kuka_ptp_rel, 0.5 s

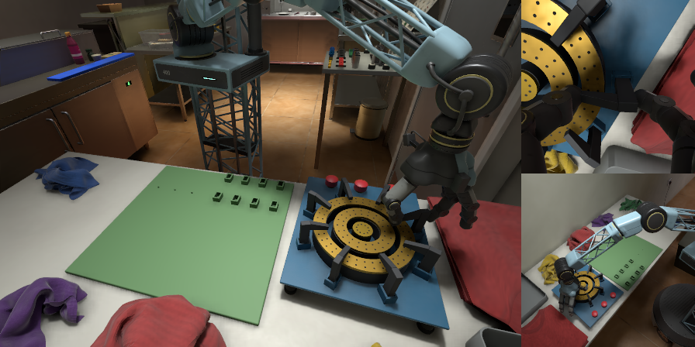R joints -60 68 19 50 -18 63 -47, 398 844 122, -1 1 -100, -54 84 2, 54, tips 0 -40 176, 30 96 176, 0 37 178, -30 95 176. Torso joints 575. Camera 889 744 533, -70 -39 -60, -47 88 -3

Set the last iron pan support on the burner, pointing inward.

PTP_REL {A1 -0.10, A2 0.36, A3 -0.04, A4 -0.24, A5 -0.03, A6 -0.12, A7 0.02}
GRIP(39.2)
